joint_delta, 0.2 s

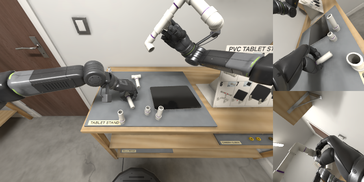R joints 119 36 -123 69 -118 -77 -31, 563 -111 346, -61 69 40, 79 47 39, 19, tips 15 29 124, 23 63 125, 8 64 124, -11 43 56, -22 42 51. L joints 110 41 -96 112 90 -47 2, 484 40 35, 11 -2 -99, -35 94 -6, 15, tips 15 -33 124, 23 -63 125, 7 -62 124, -10 -43 56, -22 -42 51. Torso joints 176. Base. Head 0 35. Camera 170 0 408, 71 0 -71, 0 -100 0

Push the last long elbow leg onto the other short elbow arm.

R501500500501500501501485t504526490i499489496m499488495r500500500l500500500 L490505499501499509493486t502478492i499510497m499512494r500501500l500500500 B500500500 E499501
